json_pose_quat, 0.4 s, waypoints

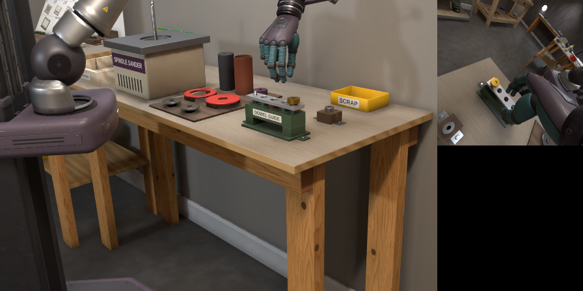R 565 84 134, 0 0 -100, -55 -84 0, 35, tips 15 22 124, 24 72 125, 6 72 125, -10 40 66, -22 39 59. Base. Camera 411 -1158 421, -1 94 -34, 100 -1 -6
{"arm": {"position": [0.565, 0.084, 0.134], "rotation": [0.002, -0.958, 0.287, 0.000], "gripper": 0.035, "thumb": [0.015, 0.022, 0.124], "index": [0.024, 0.072, 0.125], "middle": [0.006, 0.072, 0.125], "ring": [-0.010, 0.040, 0.066], "little": [-0.022, 0.039, 0.059]}, "base": [0.000, 0.000, 0.000]}

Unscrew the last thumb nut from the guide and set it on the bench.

{"arm": {"position": [0.576, 0.020, 0.115], "rotation": [0.001, -0.863, 0.505, -0.001], "gripper": 0.036, "ring": [-0.010, 0.040, 0.065], "little": [-0.021, 0.039, 0.060]}}
